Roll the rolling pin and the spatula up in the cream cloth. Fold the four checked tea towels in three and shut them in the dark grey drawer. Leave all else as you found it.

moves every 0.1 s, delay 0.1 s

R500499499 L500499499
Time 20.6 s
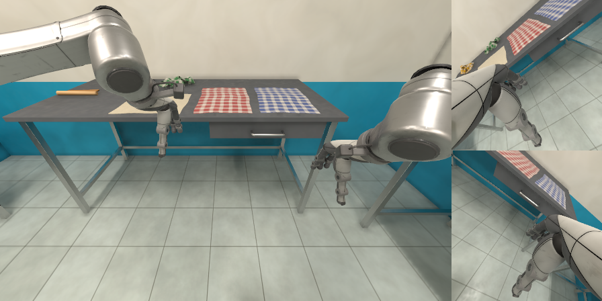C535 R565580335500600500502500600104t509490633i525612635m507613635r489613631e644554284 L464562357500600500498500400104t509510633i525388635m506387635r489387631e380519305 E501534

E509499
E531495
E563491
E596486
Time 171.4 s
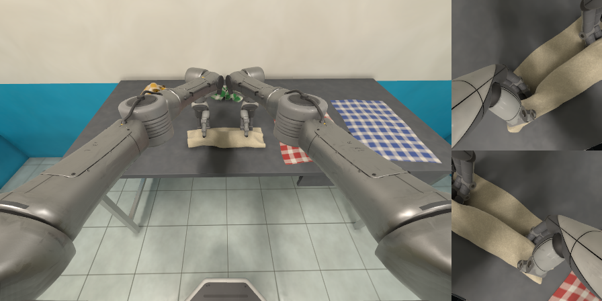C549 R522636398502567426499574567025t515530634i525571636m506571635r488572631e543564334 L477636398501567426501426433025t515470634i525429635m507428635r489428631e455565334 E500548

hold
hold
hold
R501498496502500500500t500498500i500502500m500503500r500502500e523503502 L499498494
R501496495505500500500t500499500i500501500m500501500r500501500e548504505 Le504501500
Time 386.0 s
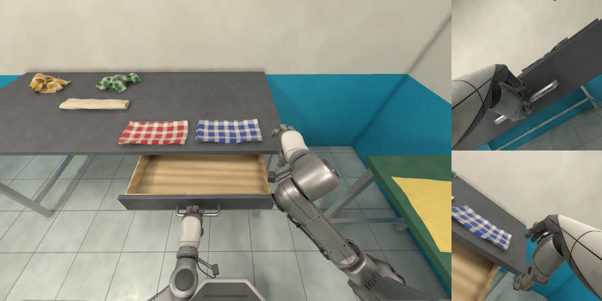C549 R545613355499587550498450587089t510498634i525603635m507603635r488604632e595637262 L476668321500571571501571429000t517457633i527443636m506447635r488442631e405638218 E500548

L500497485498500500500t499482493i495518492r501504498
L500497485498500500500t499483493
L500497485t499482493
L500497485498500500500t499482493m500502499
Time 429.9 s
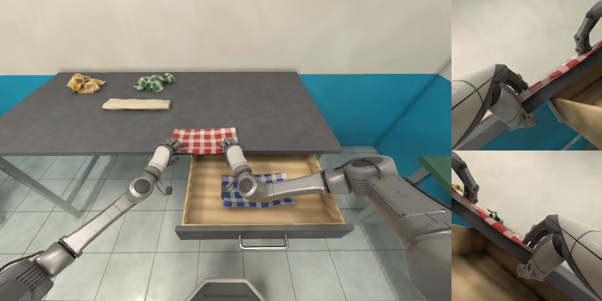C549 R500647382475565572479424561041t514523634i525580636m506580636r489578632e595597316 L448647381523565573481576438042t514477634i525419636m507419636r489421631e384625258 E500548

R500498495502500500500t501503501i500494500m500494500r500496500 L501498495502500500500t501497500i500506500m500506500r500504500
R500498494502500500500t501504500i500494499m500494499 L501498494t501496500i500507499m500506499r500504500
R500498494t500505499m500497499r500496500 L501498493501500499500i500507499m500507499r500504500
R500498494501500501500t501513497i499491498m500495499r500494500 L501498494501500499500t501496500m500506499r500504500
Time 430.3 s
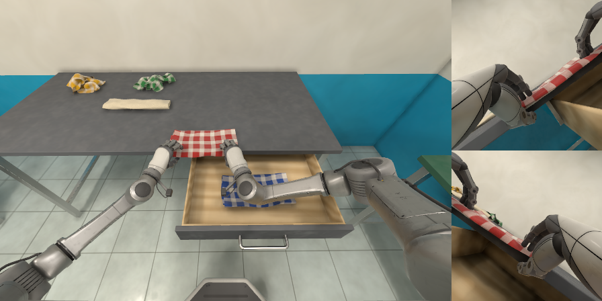C549 R499647380475563574480422559032t515527634i525575636m506574635r489574632e595598315 L449647380523563574482578440033t515473634i525425636m507424636r489426632e383625257 E500548

R501499495502500501500t500502500i500497500m500497500r500498500 L501499495501500500500t500499500i499501500m500501500
Rt500502500i500498500m500499500r500498500 Lt501492498i499505499m500503499r500504500
Rt500510497i499493498m500497499r500497500 Lt501482495i499511497m500506498r500504500
Rt502521493i499487496m500493498 Lt502476492i499515496m499509497
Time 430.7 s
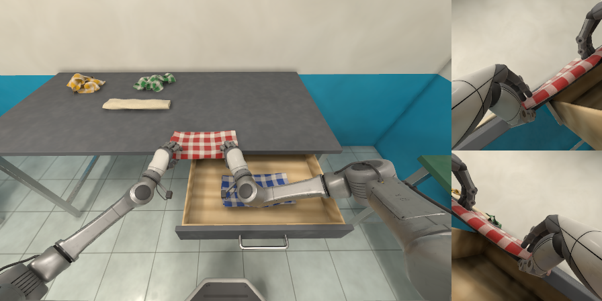C548 R499646379474561575480421558023t516533634i525571635m506572635r489570632e596599314 L449646378523562575482579441024t516467633i525428635m507427635r489430632e383624256 E500548

Rt501518494 Lt501482493
Rt499507498i499491498r500498500 L500501500500500500500t500491497m500506498r500503500
Rt498500501i499493499r500497500 L500502500t499496499i499509498m500505499
Rt498496502i499495500m500498500 Lt499499500i499508498r500503499
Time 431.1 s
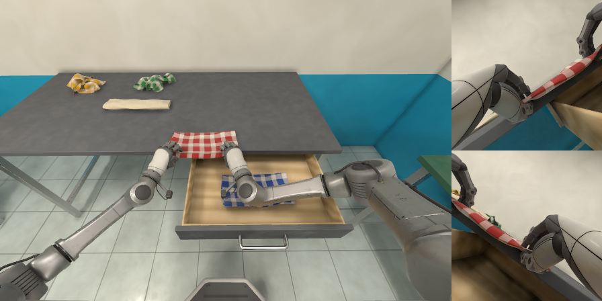C548 R499646379474561575480421558005t518547630i525568634m507568634r489567632e596599315 L449646379523561576482579442007t518454630i525432634m506430634r489432632e383624257 E500548

Rt498495502i499496499r500497499 Lt498502501i499506499m500504500r500504499
Rt498495501i500497499m500498500r500497499 Lt498504502i499504500m500503500
Rt499496501r500496499 Lt498505502i500503500m500502500
Rt499496501i500498500m500499500 Lt499504502r500504499
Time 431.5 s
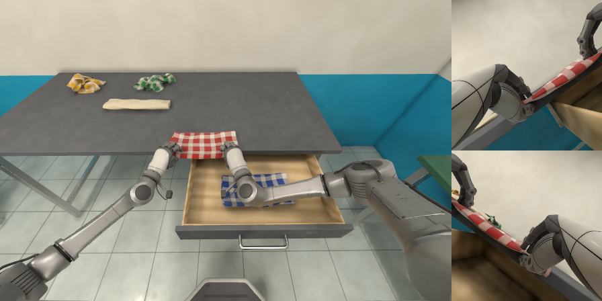C548 R499646379474561575480421558011t517540632i525567635m507568635r489566632e596599315 L449646379523561576482579442011t517459632i525432635m506431635r489434632e382624257 E500548

Ri500499500 Lt499503501
Rt499497501 Lt499503501i500502500
R500502500t499499501
R500501500t500502500i499497500m500498500r500498499 L500502500
Rt500504499i499497499 L500501500t500501501m500501500r500500499
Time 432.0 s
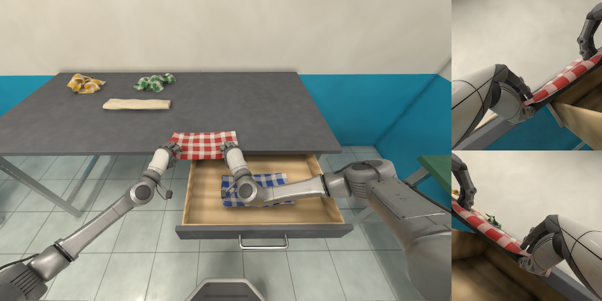C548 R499646379474561575480421558015t516536634i525568635m507568635r489565632e596599315 L449646379523561576482579442016t516463634i525432636m506431635r489434632e382624257 E500548

R501499500t501510497i499493498m500496499r500497499 L500500500
R501498500t501516494i499489496m500494498 L501499500t501492498i499506498m500503499r500504500
R500498500t501518493i499487496m500493498r500497499e499496503 L501497500t502482494i498511497m500506498r500505500
R500497499t501514494r500497499 L500496499t502476490i498515495m500508497
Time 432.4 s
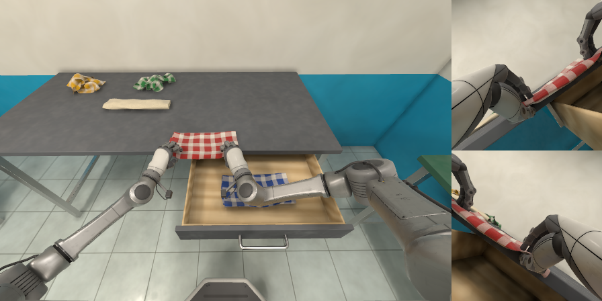C548 R499645379474561575480421558004t518545631i524565634m507566635r489563631e596599315 L449645378523561576482579441014t516463634i525433635m507431635r489434631e383624256 E500548

R500497498t500514494i498488496m499494498 L500497499t501482492
R501497499t501514494i498488496m499493498 L500498499t501485494i498514495
Rt501514494i498487496 Lt501486494r500502500
R500498499t501515494m500493497 L500499499t501486494m499506498
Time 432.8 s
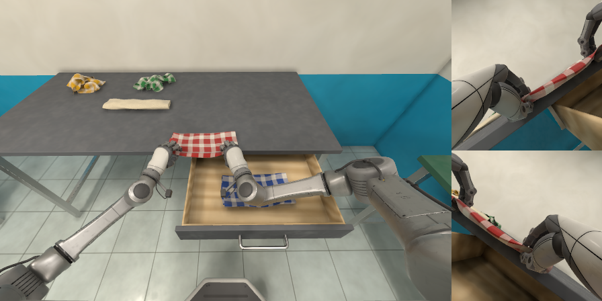C548 R499644379474561575480421558002t518546631i525564635m506565635r489562631e596598315 L449644378523561576482579442002t518453631i525436635m507435634r489437632e383625255 E500548

Rt501516493m500493497 Lt501485494i498514495r500503500
Rt501516493i498487495 Lt501485494
Rt501516493 Lt501485493m500506498r500503499
Rt501516493 Lt501485493i498514495
Rt501516493m500492497 Lt501485493
Rt501516493 Lt501484493
Rt501516493 L501499499t501484493
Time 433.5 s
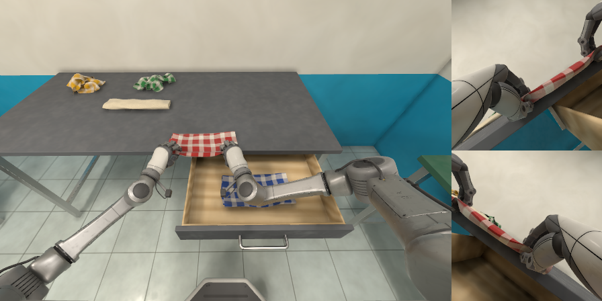C549 R499643379474561575480421558001t518546631i524564635m507564635r489561630e596598315 L449643378523561576482579441001t518453631i524436635m506436635r489438632e383625255 E500548

R501493496497500500500t501516493 L501493496497500500500t501484493i498515495r500503499
R501485492493500500500t501516493 L500484492493500500500t501484493e492494499
R501478489491500500500t501516493i499486495 L501477489492500500500t501484493m500506498
R501475488491500500500t501516493r500499500e510483505 L501476488491500500500t501483493
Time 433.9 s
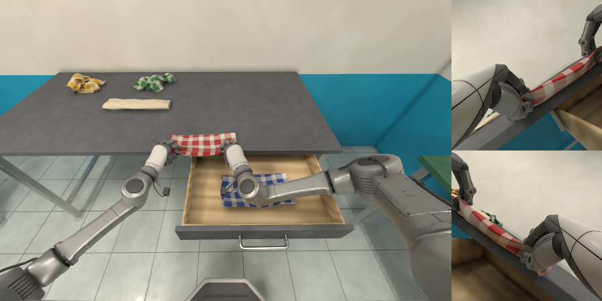C549 R499640376474566570480425563000t518547631i524563635m507563635r489561630e598596315 L449639376524566571482575437000t518453632i524437635m506437634r489441631e382624254 E500548

R502474489491500500500t501516493e509481506 L501476489490500500500t501483493
R503474491491500500500t501516493e510480505 L502475490490500501500t501483492i498515494m500506497r500501500
R506474491491500500500t501517493i497487495r500498499e511479504 L505474491491500501500t501483492
R508474492491500500500t501517493e511477504 L508474492491500500500t501483492m499507497
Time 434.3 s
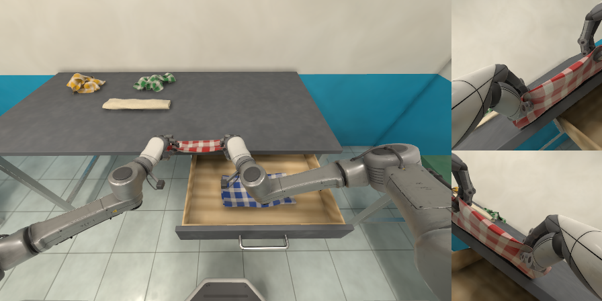C549 R500629372474575560480435573000t518546631i526563635m507563635r489561631e603588317 L450629371524575561482565427000t518453632i524437636m507437635r489442631e368607263 E500548

R510477494491500500500t501517493 L510477494490500500500t501483492
R512480496491500500500t501517493i498486495 L512480496490500500500t501483492
R518485496491500499500t501517493 L518485497491500500500t501483492
R524488498492500500500t501517493m499492497 L524488498492500500500t501483492
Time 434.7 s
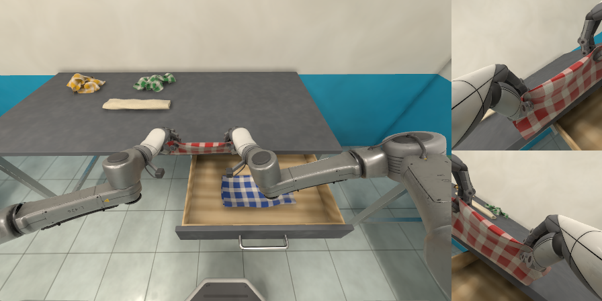C549 R505621369474583549480445581000t518546632i525563635m507563635r489560630e609579318 L454621369524583550482554418000t518453632i524437636m506437635r489442631e363594273 E500548

R532491499492500500500t501517493e527476488 L532490498492500501500t501483492
R537492499492501500500t501518493e531472485 L537491498492500501500t501483492
R535493499493501500500t501518492i498485494e529473484 L535492499493500500500t501483492
R529494500493500500500t501518492 L529494500493500500500t501483492
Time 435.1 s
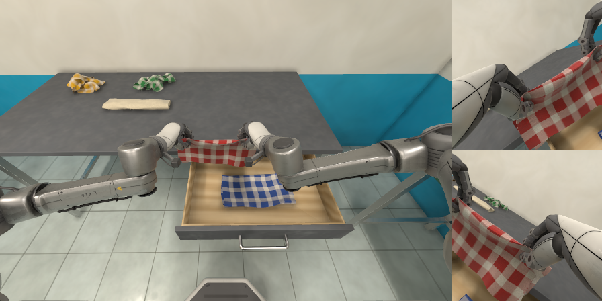C549 R518617368475588539480456587000t518546632i525563636m506563635r489560630e620568313 L468617368524589540482544412000t518453632i524437635m506437635r489442631e369591287 E500548

R518496500495500500500t501518492m500492496 L518496499495500500500t501483492
Rt501518492 Lt501483492
Rt501518492 Lt501483492
Rt501518492 Lt501483492
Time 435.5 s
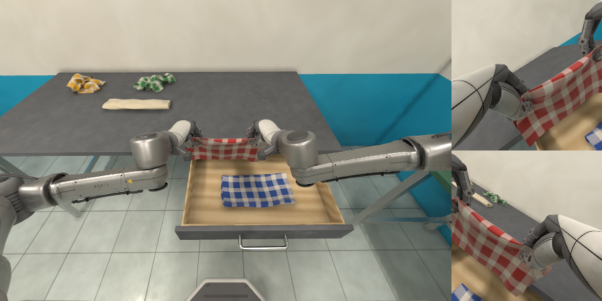C549 R524617368475591534480461590000t518546632i525563635m507563635r489560630e626562309 L474617368524591535482539410000t518453632i524437635m506437635r489442631e375591295 E500548

Rt501518492 Lt501483492
Rt501518492 Lt501483492
Rt501518492 Lt501483492
Rt501518492 L499499500t501483492
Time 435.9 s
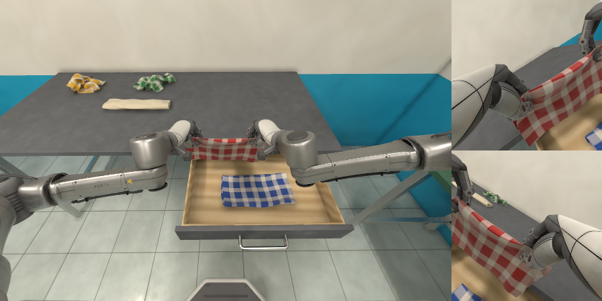C549 R524617368475591534480461590000t518546632i525563635m507563635r489560630e626562309 L474617368524591535482539410000t518453632i524437635m506437635r489442631e375591295 E500548

R500500499t501518492 Lt501483492
Rt501518492 Lt501483492
Rt501518492 Lt501483492
R500499499t501518492 Lt501483492
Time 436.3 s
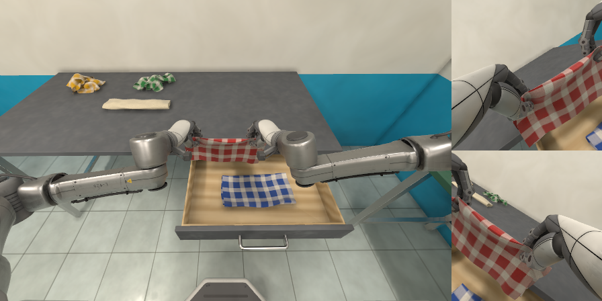C549 R524617368475591534480461590000t518546632i525563635m507563635r489560630e626562309 L474617368524591535482539410000t518453632i525437635m506437635r489442631e375591295 E500548

Rt501518492 Lt501483492
Rt501518492 Lt501483492
Rt501518492 Lt501483492
Rt501518492 Lt501483492
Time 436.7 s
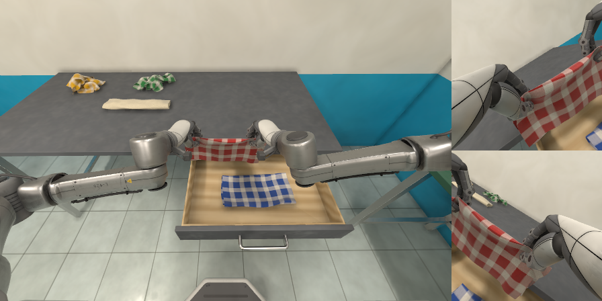C549 R524617368475591534480461590000t518546632i525563635m507563635r489560630e626562309 L474616368524591535482539410000t518453632i525437635m506437635r489442631e375591295 E500548

Rt501518492 Lt501483492
Rt501518492 Lt501483492
Rt501518492 Lt501483492
Rt501518492 Lt501483492
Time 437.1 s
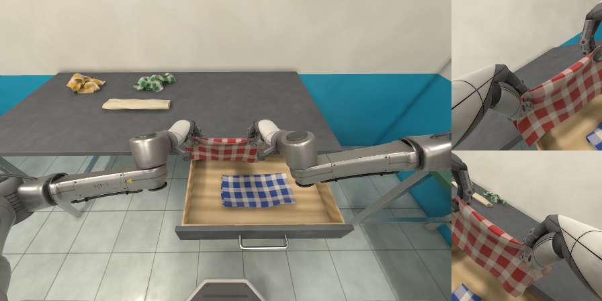C549 R524617368475591534480461590000t518546632i525563635m507563635r489560630e626562309 L474617368524591535482539410000t518453632i525437635m506437635r489442631e375591295 E500548

Rt501518492 Lt501483492
Rt501518492 Lt501483492
Rt501518492 Lt501483492
Rt501518492 Lt501483492
Rt501518492 Lt501483492
Rt501518492 Lt501483492
R507500500499500500500t501518492 L507501499499500500500t501483492
R517502500498500500500t501518492 L517502500498500500500t501483492e514504513
R527504501498500500500t501518492 L527504501498500500500t501483492e522506519
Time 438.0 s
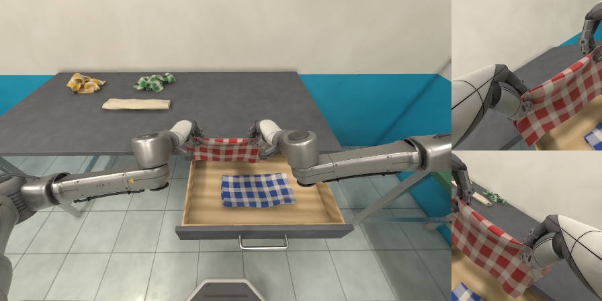C549 R526617369475591533480462590000t518546632i525563635m507563635r489560630e627562308 L476617368524591534482538409000t518453632i525437635m506437635r489442631e376592295 E500548

R534506501498500500500t501518492 L534505501498500500500t501483492e529510522
R537507501498500500500t501518492 L537506501498500500500t501483492e533512521
R539508501498500500500t501518492 L538508501498500500500t501483492e535512520
R536509501497500500500t501518492 L535509501498500500500t501483492
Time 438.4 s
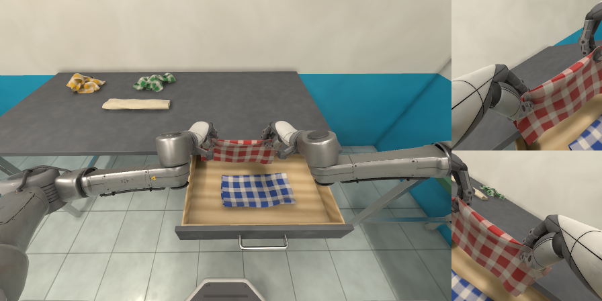C549 R540620370475592531480464591000t518546632i525563635m507563635r489560630e635558299 L490620369524592531482535408000t518453632i524437635m506437635r489442631e387596304 E500548

R531511502497500500500t501518492 L530512501498500500500t501483492
R525518502497500500500t501518492 L524517501498500500500t501483492
R521526502497500499500t501518492e504509492 L520526501497500500500t501483492
R515531501497500499500t501518492e500514497 L516532501496500500500t501483492
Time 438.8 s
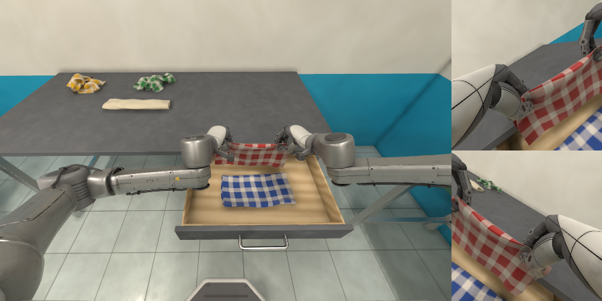C549 R553627370475593526480469593000t518546632i525563635m507563635r489560630e641557291 L503627370524593527482532407000t518453632i525437635m506437635r489442631e400601309 E500548

R511533501497500500500t501518492e497516501 L511534501497500500500t501483492
R506528499497500500500t501518492 L505528499497500499500t501483492
R502519496497500500500t501518492 L501519496t501483492
R499513493498500500500t501518492 L499513493498500500500t501483492e500504497
